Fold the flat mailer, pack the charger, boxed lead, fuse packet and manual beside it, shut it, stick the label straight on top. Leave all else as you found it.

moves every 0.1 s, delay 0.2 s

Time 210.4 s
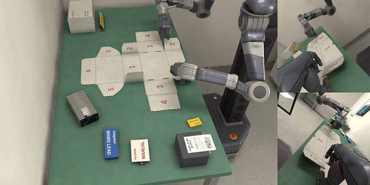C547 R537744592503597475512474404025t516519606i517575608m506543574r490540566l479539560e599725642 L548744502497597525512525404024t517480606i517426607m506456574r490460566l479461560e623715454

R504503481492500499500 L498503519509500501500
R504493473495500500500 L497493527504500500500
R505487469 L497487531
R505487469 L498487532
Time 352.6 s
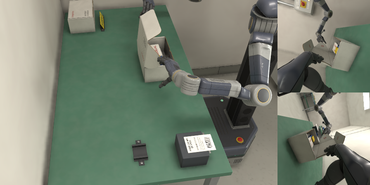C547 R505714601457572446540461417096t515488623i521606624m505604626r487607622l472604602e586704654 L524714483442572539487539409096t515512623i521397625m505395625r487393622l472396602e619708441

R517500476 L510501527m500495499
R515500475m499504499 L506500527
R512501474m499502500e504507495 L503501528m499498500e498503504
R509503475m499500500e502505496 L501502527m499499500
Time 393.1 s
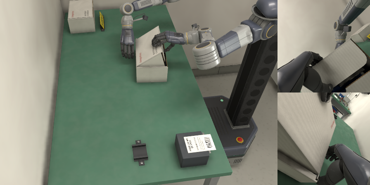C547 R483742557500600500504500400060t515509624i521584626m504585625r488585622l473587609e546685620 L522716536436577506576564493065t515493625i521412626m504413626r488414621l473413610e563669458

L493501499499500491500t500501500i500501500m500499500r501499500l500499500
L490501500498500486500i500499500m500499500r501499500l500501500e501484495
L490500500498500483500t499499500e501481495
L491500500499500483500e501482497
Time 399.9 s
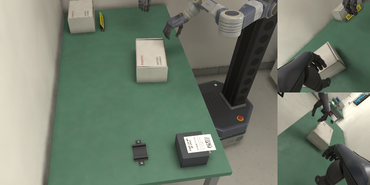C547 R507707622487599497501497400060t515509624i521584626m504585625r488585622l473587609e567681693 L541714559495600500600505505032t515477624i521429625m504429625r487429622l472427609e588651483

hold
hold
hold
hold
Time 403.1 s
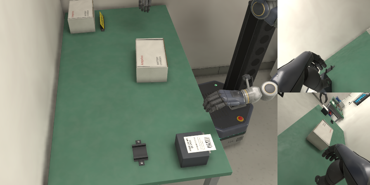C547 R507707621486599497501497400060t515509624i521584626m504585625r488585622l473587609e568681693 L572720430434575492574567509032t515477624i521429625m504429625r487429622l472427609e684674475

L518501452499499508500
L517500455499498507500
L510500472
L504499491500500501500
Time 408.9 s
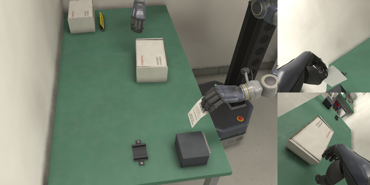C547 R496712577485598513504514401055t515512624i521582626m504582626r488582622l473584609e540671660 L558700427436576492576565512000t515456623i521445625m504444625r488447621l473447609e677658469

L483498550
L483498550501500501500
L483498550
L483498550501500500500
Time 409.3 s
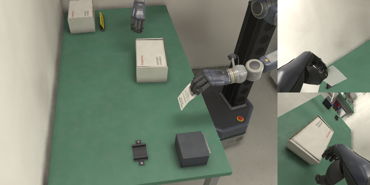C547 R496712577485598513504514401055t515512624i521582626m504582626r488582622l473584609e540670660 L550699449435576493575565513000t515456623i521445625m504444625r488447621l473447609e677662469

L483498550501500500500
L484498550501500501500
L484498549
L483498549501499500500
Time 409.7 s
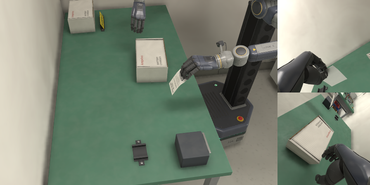C547 R496712577485598513504514401055t515512624i521582626m504582626r488582622l473584609e540670660 L543699471435576494574565514000t515456623i521445625m504444625r488447621l473447609e672669467

L483498549e464522493
L484498549501500501500e459522496
L484499549e456523498
L483499549501499501500e449523501
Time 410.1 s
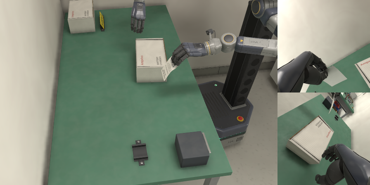C547 R496712577485598513504514401055t515512624i521582626m504582626r488582622l473584609e540671660 L535698493435575495574565516000t515456623i521445625m504444625r488447621l473447609e657679464

L483498549t500494498m501503499
L484498549
L484499549501500500500e443516515
L483499548e443512519
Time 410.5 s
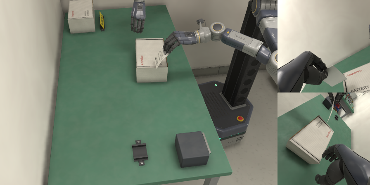C547 R496712577485598513504514401055t515512624i521582626m504582626r488582622l473584609e540671660 L527698514434575495573566517000t515456623i521445625m504444625r488447621l473447609e633689467

L483498549501500501500e444510525
L484499549501499501500e446508530
L484499549e449505533
L485498546501500501500e456502533
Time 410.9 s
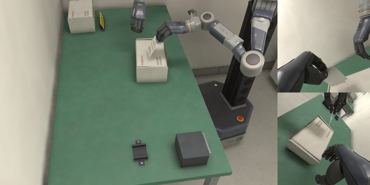C547 R496712577485598513503514401055t515512624i521582626m504582626r488582622l473584609e540671660 L519698536434575496573566519000t515457623i521446625m505444625r488447621l473447609e609693477

L492498529e475501522
L499499510
hold
hold
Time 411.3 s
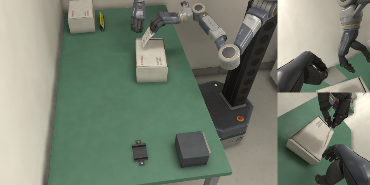C547 R495712577485598513504514401055t515512624i521582626m504582626r488582622l473584609e540670660 L514697552433574496572566520000t515457623i521446625m505444625r488447621l473447609e597694487

hold
hold
L500500500
R501500501
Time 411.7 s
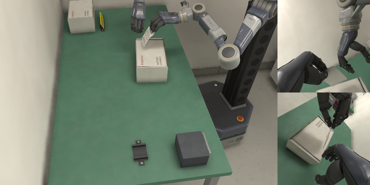C547 R496712577485598513504514401055t515512624i521582626m504582626r488582622l473584609e540671660 L514697551433574497572566520000t515457623i521446625m505444625r488447621l473447609e597694487

hold
Lt501493498i500505499m500504498
hold
hold
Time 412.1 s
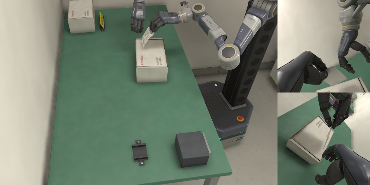C547 R496712577485598513504514401055t515512624i521582626m504582626r488582622l473584609e540671660 L514697551433574497572566520000t515457623i521446625m505444625r488447621l473447609e597694487

R502502496500501500500 L503505499498501507500
R504504493 L505511499497503514500t501492497i499506498l500501500
R505505492500501500500 L506513499497504517500
R505504492500501500500 L506514500497504517500e520514495
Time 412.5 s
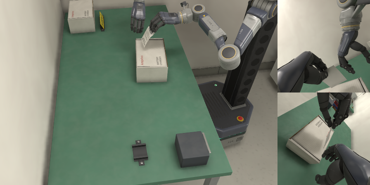C547 R496713576486598513503514401055t515512624i521582626m504582626r488582622l473584609e540671659 L514699551428569496568572517000t515457624i521445625m504445624r488447621l473447609e601697486

R504502495500501500500 L505520501498503514500e515512499
L504526500499501511500e513513503
L506524501499500507500
R501500501 L509519502499500504500
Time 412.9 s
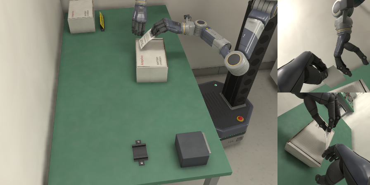C547 R497715573486598513501514401055t515512624i521582626m504582626r488582622l473584609e540672658 L515706551414551498550586512000t515457624i521446626m504445624r488447621l473448609e609704485

L509517500500500502500
L509516499500500501500
L509514500500500501500
L508513500
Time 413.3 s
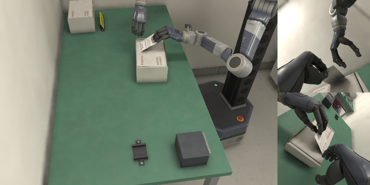C547 R497715574486598513501514401055t515512624i521582626m504582626r488582622l473584609e540672658 L518715551411546497545589511000t515457624i521446626m504445624r488447621l473448609e613707486

L507512500500500501500
L507512501500500501500
hold
L502501500
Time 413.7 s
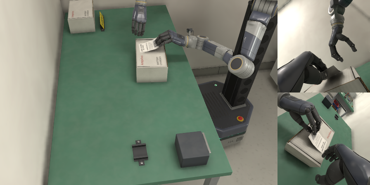C547 R497715573486598513501514401055t515512624i521582626m504582626r488582622l473584609e540672658 L522721551410544497544589511000t515457624i521446626m504445624r488447621l473448609e615709487

hold
hold
L501499496500505501500
L501499492500509501500
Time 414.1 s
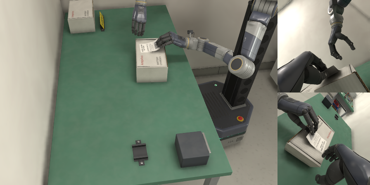C547 R497715573486598513501514401055t515512624i521582626m504582626r488582622l473584609e540672658 L522722551410544497544589511000t515457624i521446626m504445624r488447621l473448609e615709487

L501500493500506500500
hold
hold
hold
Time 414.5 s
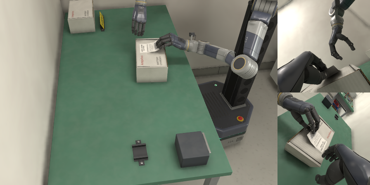C547 R497715573486598513501514401055t515512624i521582626m504582626r488582622l473584609e540672658 L522723549410544505544590507000t515457624i521446626m504445624r488447621l473448609e616704482

R503505478
R504512458
R505517458e493502466
R503518471
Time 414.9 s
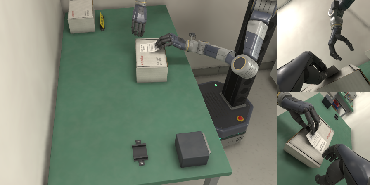C547 R498717567486598513501513401055t515512624i521582626m504582626r488582622l473584609e538673651 L522722550410544505544590507000t515457624i521446626m504445624r488447621l473448609e616704482

R502516486
R502513497
R502507502
R501507503i500502500
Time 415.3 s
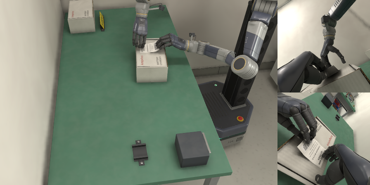C547 R498724556486598513501513401054t515512624i521580625m504582626r488582622l473584609e537675644 L522722549410544505544590508000t515457624i521446625m504445624r488447621l473448609e616704482

hold
Ri500503500
hold
Ri501504501
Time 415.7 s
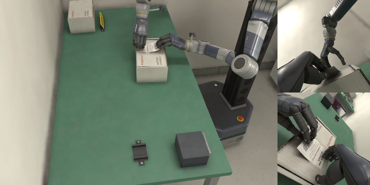C547 R499724556486598512501512401054t515512624i521580625m504582626r488582622l473584609e537675644 L522722549410544505544590507000t515457624i521446625m504445624r488447621l473448609e616704482

Ri501504501 Lt501494498i500505498m500503499
Ri501505501 L500499501t500498500i500502500m500501500
Ri501505501 L500498501t500501500i500499500m500499500r500499500l500499500
L500497501t500502500i500498500m500498500r500497500l500497500
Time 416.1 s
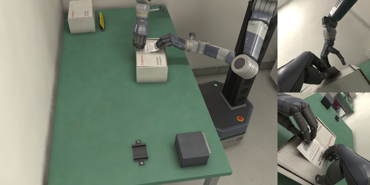C547 R499724556486598511501512401054t515512624i521580625m504582626r488582622l473584609e538675644 L522722549410544505544590507000t515457624i521446625m504445624r488447621l473448609e616705482

Ri501506501 L500497500t500503500i500496500m500496500r500496500l500496500
L501498500t501504500i500495500m500495500r500495500l500495500e497496498
L501498500t501508500i500495500r500494500l500493500
Ri501507501 Lt501509500l500493500
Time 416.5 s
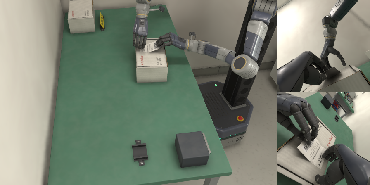C547 R499724556486598511501512401054t515512624i521580625m504582626r488582622l473584609e537675645 L522721549410544505544590507003t514460624i521443626m504442625r488444621l473445609e615704482

Lt501508500i500498500m500499501l500494500
hold
Lt502502500
Ri501508500
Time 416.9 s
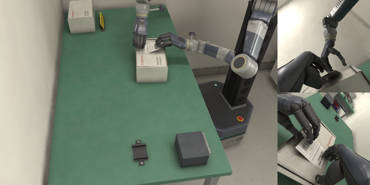C547 R499724556486598511501511401054t515512624i521580626m504582626r488582622l473584609e538675645 L522721549410543505544590507016t514470624i521439626m504439625r488439621l473437609e615703482

Lt502499500
hold
Ri501508500 Lt502498500
L502499500t502497500
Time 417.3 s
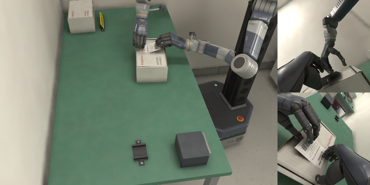C547 R499724556486598511501512401055t515512624i521581626m504582626r488582622l473584609e538675645 L522721549410543505544590507017t514471624i521439626m504438626r488439621l473436609e615703482

Ri501508500 L504499500
Ri501509500 L506499500
L508499500t502497499
Ri500509500 L511498500t501497499
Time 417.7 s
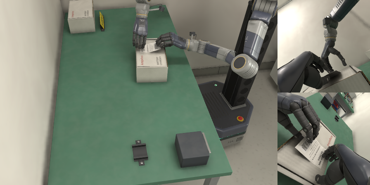C547 R498724556486598511501511401055t515512624i521581625m504582626r488582622l473584609e538675645 L523721549410544505544590507016t516470625i521439626m504438626r488439621l473436609e615703481

L514498500t500498500
L513499498t499500500
L512500498
L511500499t499500500
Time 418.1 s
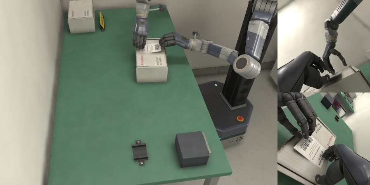C547 R499724556486598511501512401055t515512624i521582625m504582626r488582622l473584609e538675645 L528721549410543505544590507014t516467624i521439626m504438626r488439621l473436609e618703480

L508500500
Ri501509501
hold
hold
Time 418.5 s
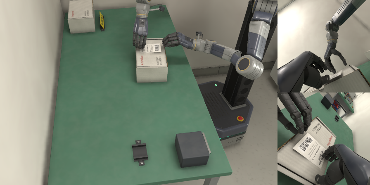C547 R499724556486598511501512401055t515512624i521581625m504582626r488582622l473584609e538675645 L531721549410543505544590507014t515467624i521439626m504438626r488439621l473436609e620703479

hold
hold
L499500499
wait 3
R509507501 L512493498497499494500t500508500i500492500m500492500r500491500l500492500
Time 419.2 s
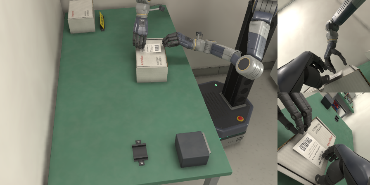C547 R499724556486598511501512401055t515512624i521581626m504582626r488582622l473584609e538675645 L531721549410544505544590507014t515467624i521439626m504438626r488439621l473436609e620703479

R518507502 L523486494494498489500t500517500i500483500m500484500r500489500l500487501
R524507502i502509500 L525483486494497489500t500517500i500483500m500484500r500483500l500487500
R526508502 L521483478496498490500m500489500l500489500
R525508502i503503500e501500505 L516483469498499491500e522463474
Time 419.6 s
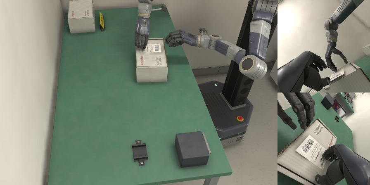C547 R504724557485598511501511401058t515512624i519587626m504582626r488582622l473584609e538676647 L539716546416554499554584503041t515481625i521425626m504425626r488428621l473425610e624699474

R525508502i503501500 L513484462499500493500e528453473
R525508502i504499500 L512484460500500493500e533449477
R525507502i504497500 L512485463500500494500e536451483
R525507503i504496500 L508490478500500496500e523469492
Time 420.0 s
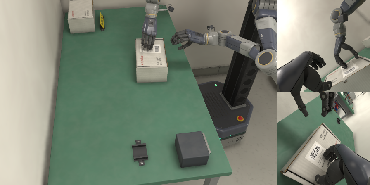C547 R512724557485598511500511401059t515512624i518588625m504582626r488582622l473584609e539676651 L545710530424564498564576502050t515485624i521421626m504421626r488420621l473418609e637679463

R523506503i504495500 L503497493e507490498
R515506504i504494501 Le499500500
R505505504i505494501
R494505503i505492501
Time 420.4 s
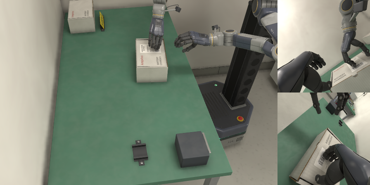C547 R520725556485598511500511401058t515512624i520587625m504582626r488582622l473584609e539677653 L547707524426567498567574502050t515485624i521421626m504421626r488420621l473418609e643671461

R486505503i504491500
R479505504i501491500
R474505504i498491500
R475505505i497490500
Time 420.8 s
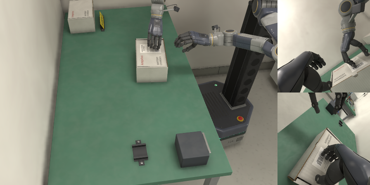C547 R516724556486598511502511401057t515512624i526586625m504582626r488582622l473584609e539677651 L548707524426567498567574502050t515485624i521421626m504421626r488420621l473418609e643671461

R476505505i496490500
R476505506i496489500e497494492
R476505506i496489500
R476505506i496488500
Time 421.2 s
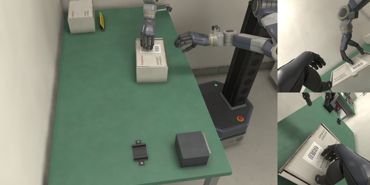C547 R507724555487599511502511401057t515512624i525585625m504582626r488582622l473584609e538676647 L547707524426567498567574502050t515485624i521421626m504421626r488420621l473418609e643672461

R477505506i496488500
R484506506i497487500
R492506507i497487499
Ri497488499
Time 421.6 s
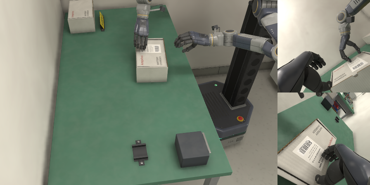C547 R499724555487599511502511401056t515512624i523583626m504582626r488582622l473584609e537675644 L547707524426567498567574502050t515485624i521421626m504421626r488420621l473418609e643672461

Ri498492499
Ri498494499
Ri499495500
Ri499496500
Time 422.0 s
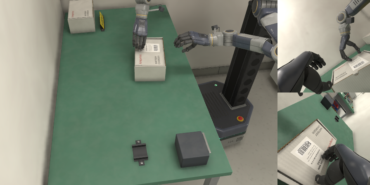C547 R498724555486598511502512401053t515512624i520577625m504582626r488582622l473584609e537675644 L547707524426567498567574502050t515485624i521421626m504421626r488420621l473418609e643672461

Ri500497500
Ri500498500 L499499502
Ri500499500 L499499502
Ri500499500
Ri501500500
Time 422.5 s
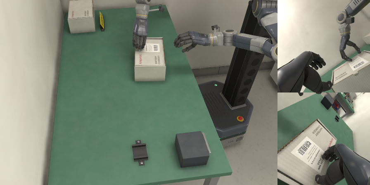C547 R498724555486598511502512401053t515512624i520578625m504582626r488582622l473584609e537675644 L547707524426567498567574502050t515485624i521421626m504421626r488420621l473418609e642671461

hold
Ri500501500
R500498505
R503485507i500501501
R510475514499503501500i500501501
R520473527496506501500e507493540
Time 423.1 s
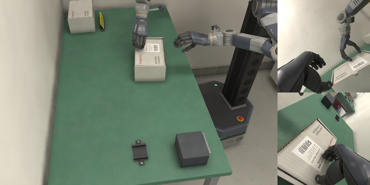C547 R498722557486598513501513401054t515512624i521580625m504582626r488582622l473584609e537674645 L546707524426567498567574502050t515485624i521421626m504421626r488420621l473418609e642672461

R526476537494507500500i500501500e513498550 L502499502
R529478541493508500500e518503550
R529479541493508500500e523506549
R528479540493508500500e527505547
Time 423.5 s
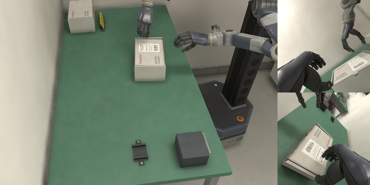C547 R509711571486599506491505401055t515512624i521581626m504582626r488582622l473584609e543673665 L547707524426567498567574502050t515485624i521421626m504421626r488420621l473418609e642672461

R522484530495506500500e522503534
R511493514
R503498503
R500500499500500499500
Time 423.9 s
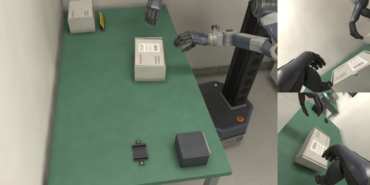C547 R517704583485599500482497402055t515512624i521581626m504582626r488582622l473584609e551674680 L547707525426567498567574502050t515485624i521421626m504421626r488420621l473418609e642672461

hold
hold
hold
hold
